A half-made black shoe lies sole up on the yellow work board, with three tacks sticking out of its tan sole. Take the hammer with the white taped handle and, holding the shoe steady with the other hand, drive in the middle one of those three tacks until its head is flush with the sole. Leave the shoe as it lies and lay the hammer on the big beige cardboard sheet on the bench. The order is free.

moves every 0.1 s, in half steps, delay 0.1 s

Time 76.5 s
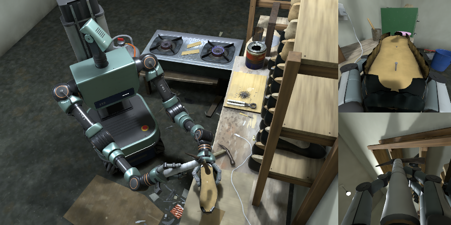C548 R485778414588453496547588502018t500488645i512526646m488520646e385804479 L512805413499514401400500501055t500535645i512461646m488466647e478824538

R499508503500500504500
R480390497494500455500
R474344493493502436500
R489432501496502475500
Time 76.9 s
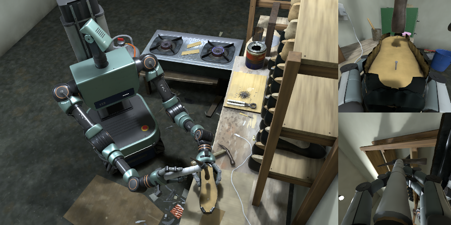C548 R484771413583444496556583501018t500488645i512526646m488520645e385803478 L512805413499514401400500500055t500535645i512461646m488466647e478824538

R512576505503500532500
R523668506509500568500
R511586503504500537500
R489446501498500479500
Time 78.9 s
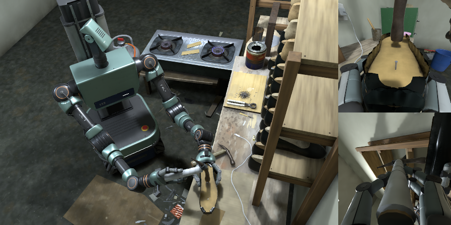C548 R484776414588452496548588502017t500488645i512526646m488519645e384805480 L512805414499514401400500501055t500535645i512461646m488466647e478824538

hold
hold
R491490505498500501500
R481484508497502506500
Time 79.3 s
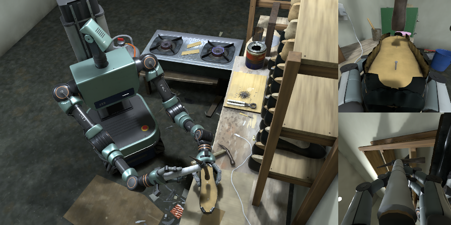C548 R484776414588453496548588502017t500488645i512526646m488519645e384806480 L512805414499514401400500501055t500535645i512461646m488466647e478824538

R466474513494502514500 L499490503
R455468517493502522500 L501482506
R450466517492504527500 L503464510
R454472515493504529500i500479493 L504448516
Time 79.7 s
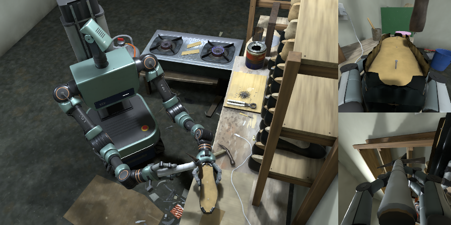C548 R476772416594467496533594497017t500488645i512526646m488519645e380814484 L513803414499515401400500501055t500535645i512461646m488466647e479823538

R467484511493502526500 L507440530502498499500
R480500504495502525500 L515442549509496500500
R497518499496502522500 L521446570516496501500
R507526496497500520500 L529452589519494501500
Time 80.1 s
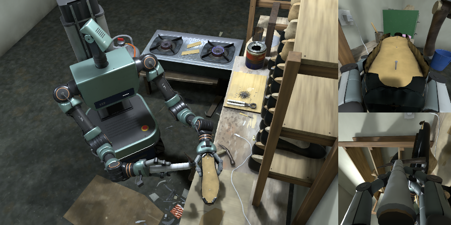C548 R472772417598484495516598493017t500488645i512526646m488519645e378815483 L515794421501519402400500499055t500535645i512461646m488466647e482822540

R518532495497500515500 L534460602523492501500
R524534494498502513500 L538468609526492502500
R532540497496504509500 L538474614526492502500
R538540495494504506500 L539480615526490502500
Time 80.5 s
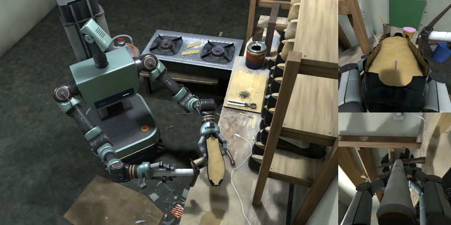C548 R477781416600496494503600491017t500488645i512526646m488519645e380813483 L523787445507538408400499492055t500535645i512461646m488466647e500817556

R551538493488502507500 L538484614527490504500
R562534492481502508500 L537486612527492504500
R570530495471500509500 L536488606526492502500
R572528498462500509500 L530488591521494500500
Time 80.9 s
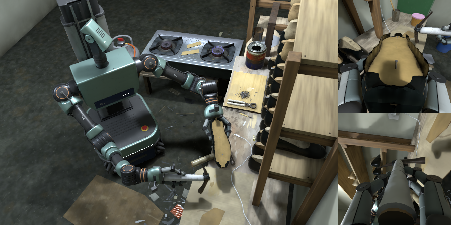C548 R489789414600501493497598479017t500488645i512526646m488519645e385806481 L531785468512555417401499486055t500535645i512461646m488466647e514803577

R564528500453500509500 L521490566516496501500
R550528505448498509500 L512492544510498502500
R537530510444496509500 L505494522
R524530512441496509500 L501494511502498499500
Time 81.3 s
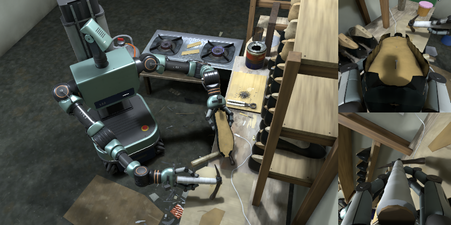C548 R500796415600506493492586450017t500488645i512526646m488519645e389798479 L534785478513561422401499483055t500535645i512461646m488466647e519793588

R515534515440496507500
R509534513440496507500 L498494501
R507534512440496507500
R503534510439496505500
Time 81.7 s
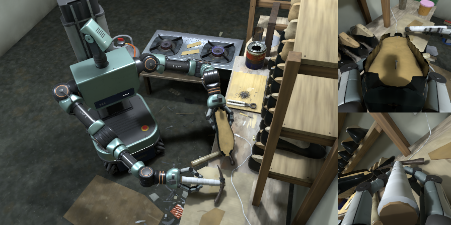C548 R504804417599509493489554417017t500488645i512526646m488519645e391795479 L534785478514562422402500483055t500535645i512461646m488466647e519792590

R500530509439494505500
R498526505441494504500
R497520504447494503500
R497516504455496501500
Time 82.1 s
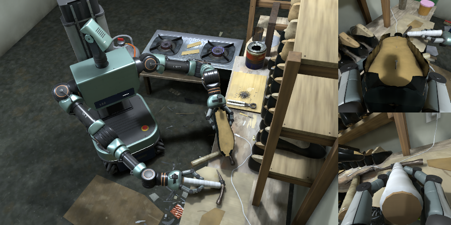C548 R504811418599510493492516402017t500489645i512527646m488519645e391794479 L534785478514562423402500483055t500535645i512461646m488466647e519792589

R497510504465496503500
R497506504476498501500
R496500502487498500500
Rm500490497
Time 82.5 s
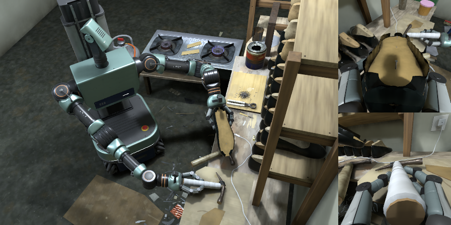C548 R504813418599510493493499400017t500489645i512527646m488519645e391793478 L534785478514562422402500483055t500535645i512461646m488466647e519792589

R496496502
hold
hold
Rt500516493i500483495m500493498
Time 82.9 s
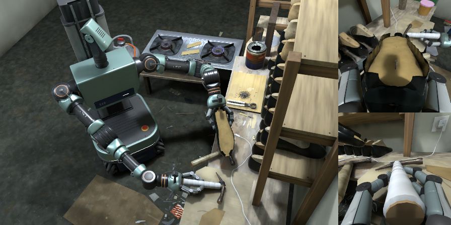C548 R504813418599510494494498400017t500489645i512527646m488519645e391793478 L534785478513562422402500483055t500535645i512461646m488466647e519792589

Rt500505498i500494499m500497500
Rt500499500i500501500m500501500
Rt500498500i500502500m500502500
Rt500497500i500502500m500504500
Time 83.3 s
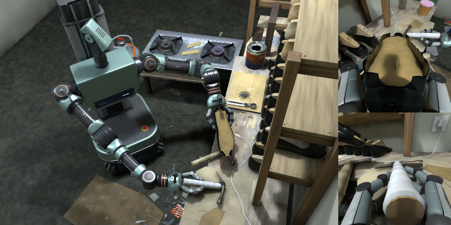C548 R504813418599510493494498400020t500487645i512529646m488520646e391793478 L534785478513562422402500483055t500535645i512461646m488466647e519792589

R496496502500500500500t500496500i500503500m500505500
Rt500480500i500511500m500515501
Rt500476500i500516500m500523500
Ri500512500m500522500
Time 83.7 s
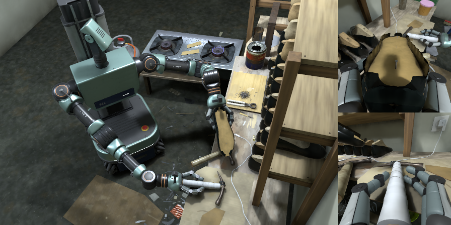C548 R504813418599510493494498400048t500471646i512538647m488533646e391793478 L534785478514562422402500483055t500535645i512461646m488466647e519792589

Ri500504500m500507500
Ri500497500m500497500
Ri500495500
Ri500495500
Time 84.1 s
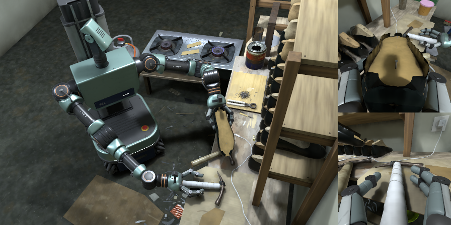C548 R504813418599510493494498400063t500461645i512542647m488541646e391793478 L534785478514562422402500483055t500535645i512461646m488466647e519792589

hold
hold
R496492502
R495484503
R489472501
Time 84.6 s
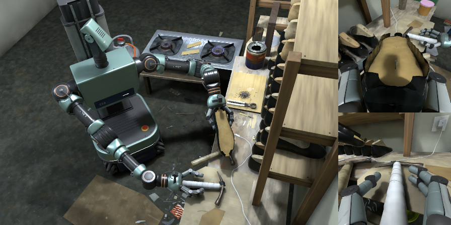C548 R504813418599511493494498400060t500461645i512538647m488538646e391795479 L534785478513562422402500483055t500535645i512461646m488466647e519792589

R483462498
R473452492
R466444487
R464444483
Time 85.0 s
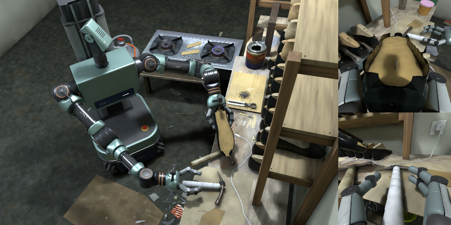C548 R500805417599511493494498400060t500461645i512538647m488538646e389800480 L534785478513562422402500483055t500535645i512461646m488466647e519792589

R466454482
R472466485
R479474491
R489484497
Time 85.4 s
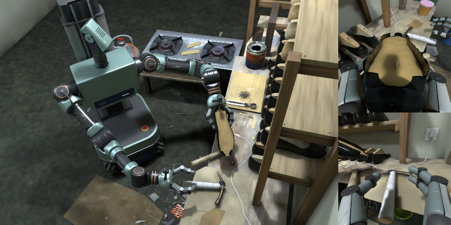C548 R494797414599511493494498400060t500461645i512538647m488538646e387801479 L534785478513562422402500483055t500535645i512461646m488466647e519792589

hold
hold
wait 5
R497498499
hold
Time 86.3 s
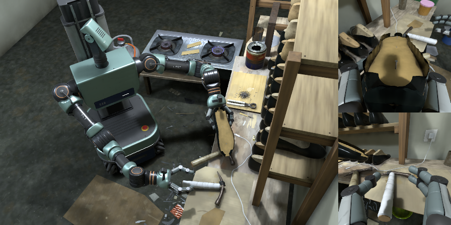C548 R494796413599510494494498400060t500461645i512538647m488538646e387801479 L534785478514562422402500483055t500535645i512461646m488466647e519792589

hold
hold
R498494501 L498496501
hold
R498492501
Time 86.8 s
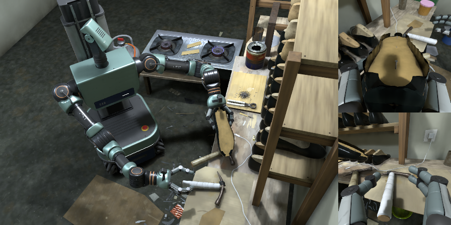C548 R494796413599510493494498400060t500461645i512538647m488538646e387801479 L534785478514562422402500483055t500535645i512461646m488466647e519792589

R499490503
R499486503e500488500 Le499488507
R496484502e500484500
R496482502e500482500 Le498480513
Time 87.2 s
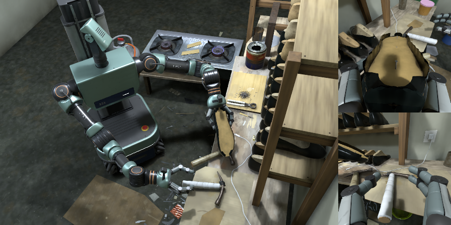C548 R494794413599510493494498400060t500461645i512538647m488538646e387799479 L534785478514562422402500483055t500535645i512461646m488466647e519790590

R498482501e500482500 Le499482512
R498478501e502478499 Le498480513
R498472501e499476498 Le498478513
R498472501e499474498 L498496501e498476513
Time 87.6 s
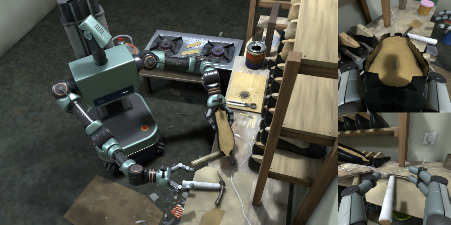C548 R494791413599510493494498400060t500461645i512538647m488538646e387796479 L534785478513562422402500483055t500535645i512461646m488466647e519787592

R498470501e500472500 Le497476511
R498468501e500470500 Le495474512
R496466502e500468500 Le496470514
R496464502e500464500 Le496470514
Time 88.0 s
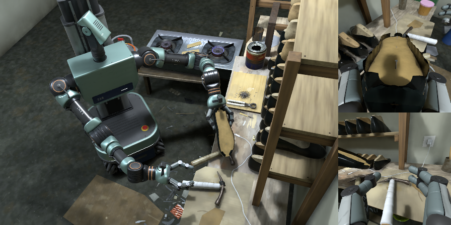C548 R494784413599510493494498400060t500461645i512538647m488538646e387789479 L534785478514562422402500483055t500535645i512461646m488466647e518780596

R498462501e500462500 Le495470512
R498460501e501460497 Le494472510
R498456501e501460497 Le491472509
R496456502e500458500 Le493474508
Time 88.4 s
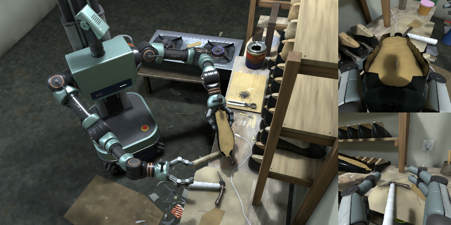C548 R494776413599510493494498400060t500461645i512538647m488538646e387781479 L534785478513562422401500483055t500535645i512461646m488466647e517774598

R498456501e500458500 Le491474505
R498454501e500454500 Le489476506
R498452501e500454500 Le488478504
R496450502e500452500 Le488480502
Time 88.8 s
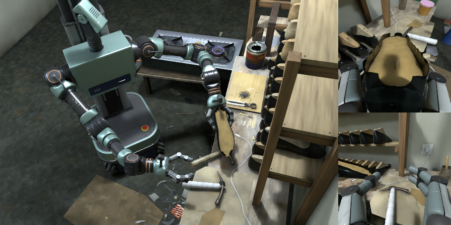C548 R494768413599510493494498400060t500461645i512538647m488538646e387773479 L534785478513562422401500483055t500535645i512461646m488466647e515769599

R496450502e500452500 Le486482503
R498450501e500452500 L499496503e485482501
R498448501e501452497 Le485484501
R496448502e502454499 Le484486499
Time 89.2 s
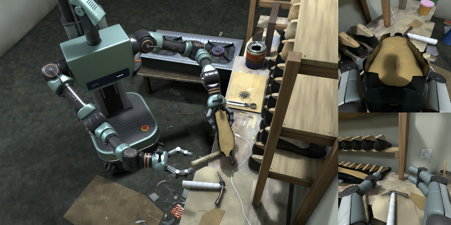C548 R494758413599510493494498400060t500461645i512538647m488538646e387763479 L534785478514562422402500483055t500535645i512461646m488466647e512765600

R496446502e502452499 Le483486498
R496446502e502452499 Le480486497
R498450501e502452499 Le480486497
R498452501e502452499 Le480486497
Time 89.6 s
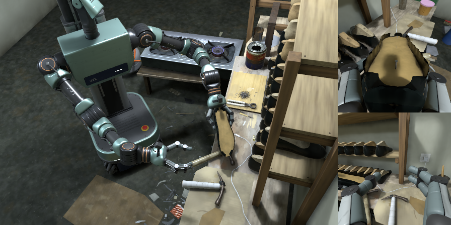C548 R494747413599510493494498400060t500461645i512538647m488538646e387754479 L534785478513562422401500483055t500535645i512461646m488466647e508762600

R498454501e500454500 Le480486497
R496456502e500458500 Le479486495
R496454502e500456500 Le479484495
R496454502e500454500 Le479484495
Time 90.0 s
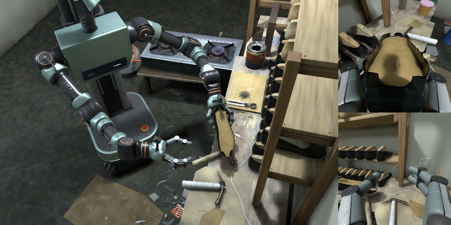C548 R494739413599510493494498400060t500461645i512538647m488538646e387745479 L534785478513562422401500483055t500535645i512461646m488466647e504758599

R496454502e500456500 Le478484493
R496454502e500454500 Le478482493
R496454502e500454500 Le478480493
R498452501e501452497 Le477480492
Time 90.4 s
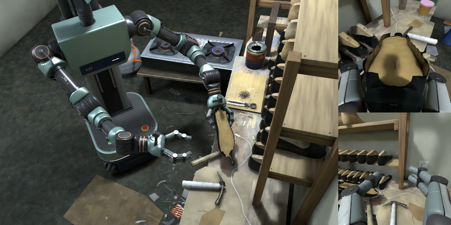C548 R494730413599510493494498400060t500461645i512538647m488538646e387736479 L534785478513562422401500483055t500535645i512461646m488466647e500754598

R498454501e501454497 Le479480491
R498454501e501454497 Le479478491
R496456502e500456500 L496494502e479478491
R496454502e500456500 Le479476491
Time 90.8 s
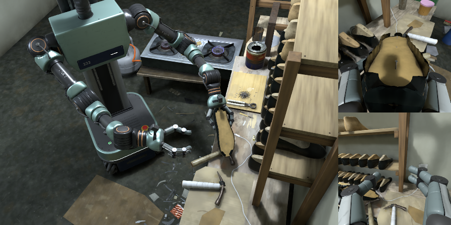C548 R494721413599510493494498400060t500461645i512538647m488538646e387727479 L534785478513562422401500483055t500535645i512461646m488466647e495750597

R496454502e500454500 Le481474490
R496456502e500456500 Le480474488
R496458502e500454500 Le482474487
R496458502e499454498 Le482472487
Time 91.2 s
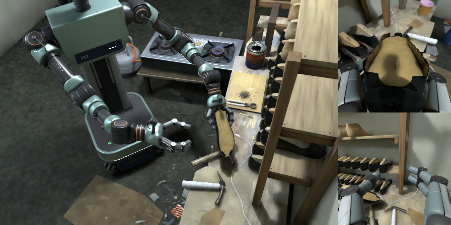C548 R494713413599510493494498400060t500461645i512538647m488538646e387719479 L534785478513562422401500483055t500535645i512461646m488466647e491745595

R496462502e499456498 Le482472487
R496464502e499460498 Le484474488
R496466502e499464498 Le487478489
R496468502e501468497 Le490480490
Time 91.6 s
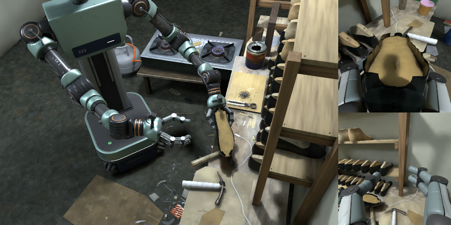C548 R494706413599510493494498400060t500461645i512538647m488538646e387711479 L534785478513562422401500483055t500535645i512461646m488466647e488740593

R496468502e501470497 L498492501e492480489
R496470502e501472497 Le493482490
R496474502e501476497 Le494484492
R496476502e501476497 Le494486492
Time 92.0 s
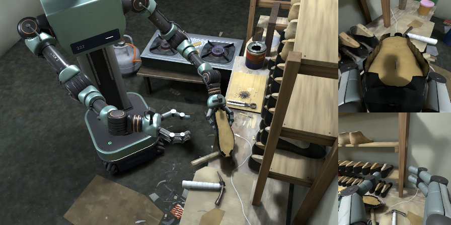C548 R494701413599510493494498400060t500461645i512538647m488538646e387706479 L534785478513562422401500483055t500535645i512461646m488466647e486736591

R496480502e501480497 Le495488491
R496480502e501482497
R496484502e501486497
R496486502e501486497
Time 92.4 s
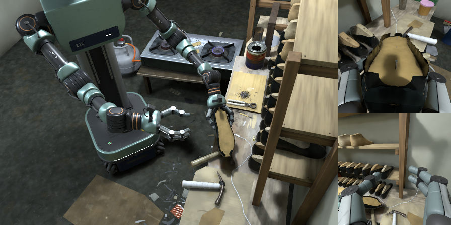C548 R494698413599510493494498400060t500461645i512538647m488538646e387703479 L534785478513562422401500483055t500535645i512461646m488466647e485734590

R496488502
hold
hold
hold
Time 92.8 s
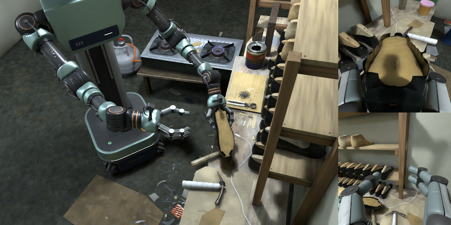C548 R494697413599510493494498400060t500461645i512538647m488538646e387702479 L534785478513562422402500483055t500535645i512461646m488466647e485733590

L501494511497498499500
L504496525495496498500
L510500544495494498500
L517502561492492498500
L522504579490488498500
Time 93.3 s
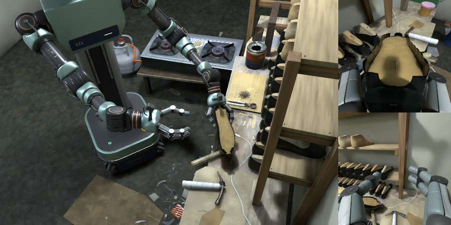C548 R494697413599510494494498400060t500461645i512538647m488538646e387702479 L536786484516559421402500480055t500535645i512461646m488466647e486731598

L523506590489484497500
R496496502 L524506596489482497500
L522502593492482498500
L524502596492480498500
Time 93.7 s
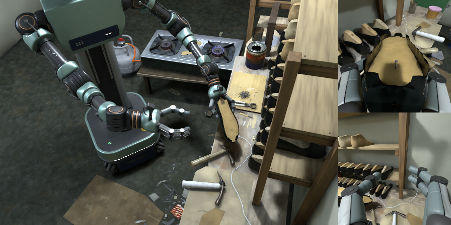C548 R494696413599510494494498400060t500461645i512538647m488538646e387702479 L541788502526553420405500469055t500535645i512461646m488466647e488723613

L522500593494480497500
L524502596496478497500
L522498597496476497500
L522498597497472499500
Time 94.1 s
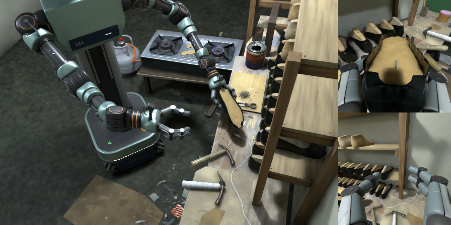C548 R494696413599510494494498400060t500461645i512538647m488538646e387702479 L547789521538550423410500455055t500535645i512461646m488466647e490713624

L524498596497470499500
L526498595500470500500
L526498597501468502500
L527496594504466503500
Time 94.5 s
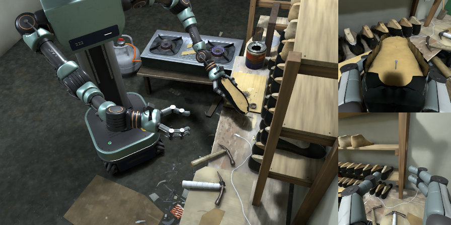C548 R494696413599510494494498400060t500461645i512538647m488538646e387702479 L552789541553550432422499438055t500535645i512461646m488466647e493702631

L528498591504466503500
L530498586504464503500
L532498585504464503500
L531498581505464504500
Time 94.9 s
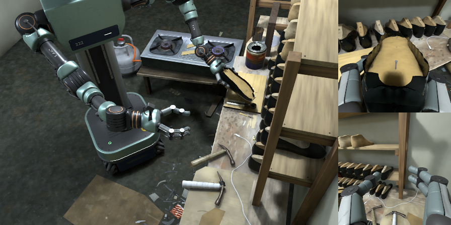C548 R494696413599510494494498400060t500461645i512538647m488538646e387702479 L559790560567553448439499420055t500535645i512461646m488466647e497694633

L532498578505464504500
L532502569502468504500
L530506561502472504500
L524516549502478504500
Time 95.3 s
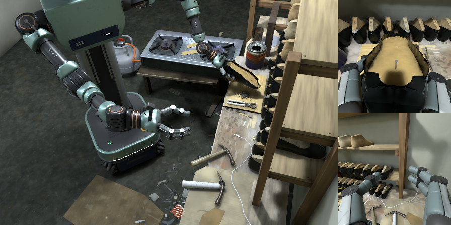C548 R494696413599510493494498400060t500461645i512538647m488538646e387702479 L566791576575557466460499409055t500535645i512461646m488466647e499691632

L515524533503486501500
L509532522500490500500
L504532512500494500500
L501528506
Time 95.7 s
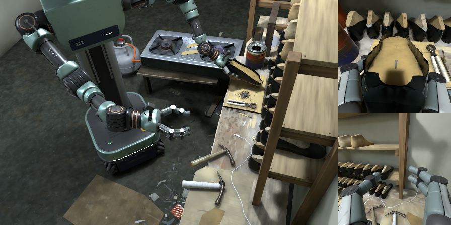C548 R494696413599510494494498400060t500461645i512538647m488538646e387702479 L570797582577558475469499405055t500535645i512461646m488466647e493700633

L498520501
L497512499
L496508500
hold
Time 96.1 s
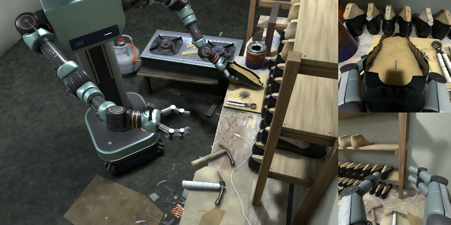C548 R494696413599510493494498400060t500461645i512538647m488538646e387702479 L570802582577558475470500405055t500535645i512461646m488466647e489706632

hold
hold
hold
hold
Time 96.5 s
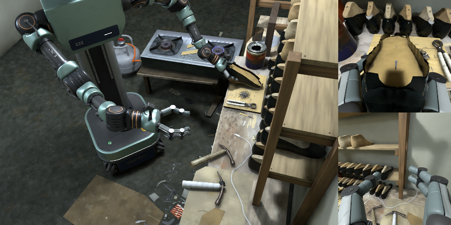C548 R494696413599510493494498400060t500461645i512538647m488538646e387702479 L569803583577559475470500405055t500535645i512461646m488466647e489706632

L498496501
L498498501
L498500501
L498502501
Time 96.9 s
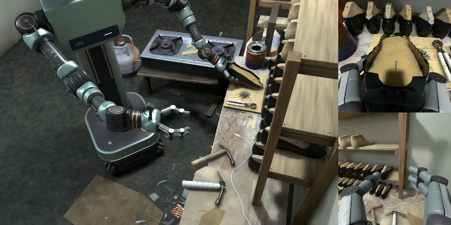C548 R494696413599510493494498400060t500461645i512538647m488538646e387702479 L570803583577558475470500405055t500535645i512461646m488466647e489706632

L498496501
hold
hold
hold
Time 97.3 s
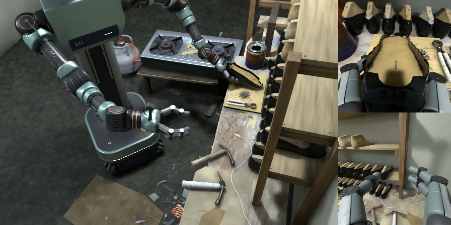C548 R494697413599510493494498400060t500461645i512538647m488538646e387702479 L570803582577558475470500405055t500535645i512461646m488466647e489706632

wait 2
L498498501t500481495i500514498m500515497
Lt500493499i500505500m500505500
Lt500501500i500499500m500499500
Lt500502500i500498500m500498500
Lt500503500i500497500m500497500
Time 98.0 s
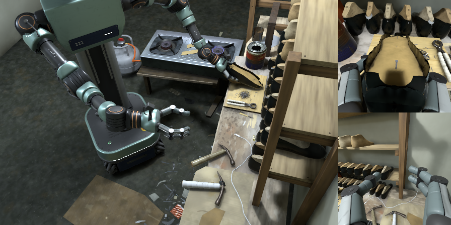C548 R494696413599510493494498400060t500461645i512538647m488538646e387702479 L570803583577558475470500405058t500537645i512460646m488465647e489706632

Lt500503500i500496500m500496500
Lt500513500i500488500m500487500
Lt500518500i500483500m500481500
Lt500515500i500488500
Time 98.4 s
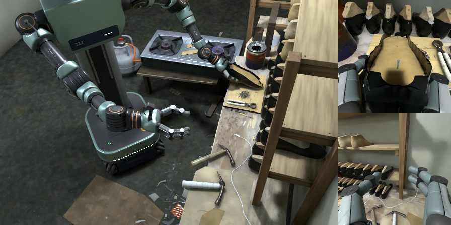C548 R494696413599510493494498400060t500461645i512538647m488538646e387702479 L569803583577558475470500405081t500549646i512449647m488453647e489706632

Li500495500
hold
hold
hold
hold
